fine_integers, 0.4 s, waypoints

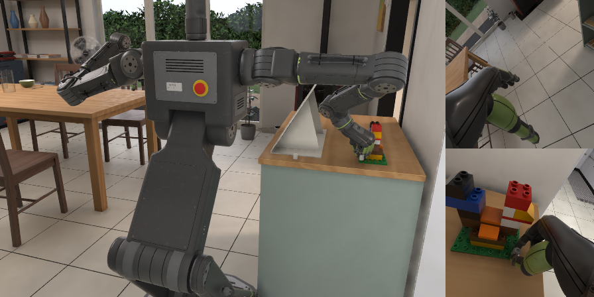R 304 -510 840, 33 -7 -94, -19 -98 1, 3, tips 16 33 124, 16 58 125, 6 45 63, -10 43 56, -22 42 51. L 387 444 1028, 0 0 -100, -100 0 0, 96, tips 15 12 123, 21 -106 124, 4 -106 125, -13 -107 122, -28 -104 102. Base. Camera -1017 -465 1265, 89 33 -31, 35 -94 0
30424,-50986,84012,30411,-2970,5337,325,1615,3323,12376,1598,5786,12516,641,4511,6257,-1003,4305,5581,-2201,4212,5082,38698,44404,102783,22202,-22206,5,9600,1505,1197,12309,2110,-10564,12424,401,-10618,12530,-1255,-10692,12153,-2814,-10436,10223,0,0,0

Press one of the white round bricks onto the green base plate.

30756,-50826,84060,30447,-2949,5318,0,1693,5217,11683,1886,3968,11792,636,4509,6242,-1034,4244,5607,-2149,4170,5111,38776,44383,102767,22197,-22208,-4,9600,1502,1196,12310,2112,-10563,12425,401,-10616,12531,-1256,-10692,12153,-2816,-10435,10223,12,17,3
